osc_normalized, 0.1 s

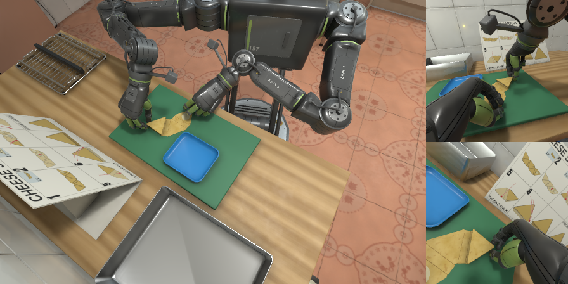R 426 -355 29, -1 0 -100, 94 -33 -1, 6, tips 16 36 124, 23 58 126, 6 57 125, -10 40 66, -22 39 60. L 345 -230 29, 6 -62 -79, -93 26 -28, 2, tips 15 -38 123, 24 -55 124, 6 -55 123, -10 -41 61, -22 -40 55. Base. Camera 753 -46 632, -44 -12 -89, -19 98 -4

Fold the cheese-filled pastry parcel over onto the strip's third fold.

[-0.005, 0.010, 0.022, 0.000, 0.000, 0.000, 0.90, 0.000, 0.000, 0.000, 0.000, 0.000, 0.000, 0.000, 0.000, 0.000, 0.000, 0.000, 0.000, 0.000, 0.000, 0.000, 0.000, 0.000, 0.000, 0.000, 0.000, 0.000, 0.95, 0.000, 0.000, 0.000, 0.000, 0.000, 0.000, 0.000, 0.000, 0.000, 0.000, 0.000, 0.000, 0.000, 0.000, 0.000, 0.000, 0.000, 0.000]
